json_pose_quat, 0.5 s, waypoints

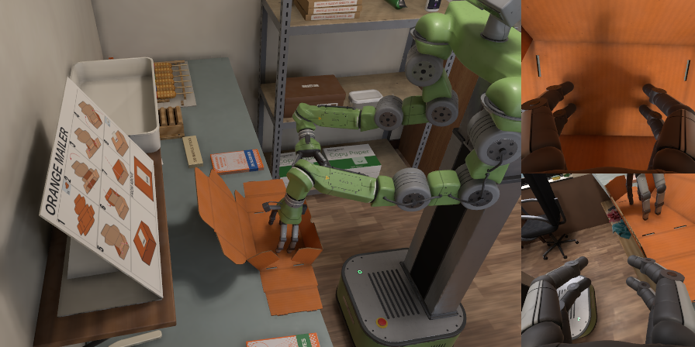R 423 -159 821, 10 86 -50, 98 -18 -12, 56, tips 18 -36 146, 18 36 147, -18 36 147, -18 -35 147. L 584 69 801, 21 0 -98, -1 -100 0, 100, tips 18 58 147, 18 -58 147, -18 -58 146, -18 58 146. Base. Camera 855 990 1889, -16 -74 -66, -98 19 3
{"right": {"position": [0.423, -0.159, 0.821], "rotation": [0.357, -0.685, -0.530, -0.352], "gripper": 0.056, "thumb": [0.018, -0.036, 0.146], "index": [0.018, 0.036, 0.147], "middle": [-0.018, 0.036, 0.147], "ring": [-0.018, -0.035, 0.147]}, "left": {"position": [0.584, 0.069, 0.801], "rotation": [0.002, 0.994, -0.006, 0.106], "gripper": 0.100, "thumb": [0.018, 0.058, 0.147], "index": [0.018, -0.058, 0.147], "middle": [-0.018, -0.058, 0.146], "ring": [-0.018, 0.058, 0.146]}, "base": [0.000, 0.000, 0.000]}

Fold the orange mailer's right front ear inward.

{"right": {"position": [0.451, -0.120, 0.821], "rotation": [0.353, -0.681, -0.532, -0.358], "gripper": 0.050, "thumb": [0.019, -0.035, 0.146], "index": [0.018, 0.035, 0.146], "middle": [-0.018, 0.035, 0.146], "ring": [-0.018, -0.034, 0.146]}, "left": {"position": [0.583, 0.070, 0.793], "rotation": [0.000, 0.994, -0.006, 0.106], "middle": [-0.018, -0.057, 0.147], "ring": [-0.018, 0.058, 0.147]}}
